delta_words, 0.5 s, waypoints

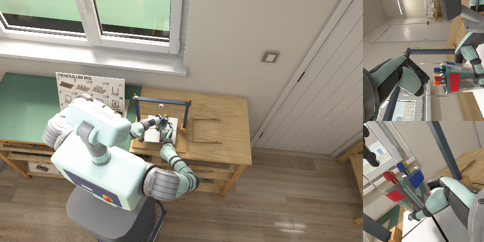R -23 1366 833, -65 17 74, 75 0 66, 67, tips 12 -1 105, 21 79 106, 5 77 106. L -44 1252 815, 16 60 78, -91 40 -12, 0, tips 18 -37 68, 14 -40 105, 5 -37 63. Base. Camera 1486, 6 84 54, 100 -7 0

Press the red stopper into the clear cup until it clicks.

R left 1 tipaway 0 close 15t500513501i500492501m501494500 L right 2 down 20 away 7 tipaway 0t500500500i500500500m500500500 B500500500
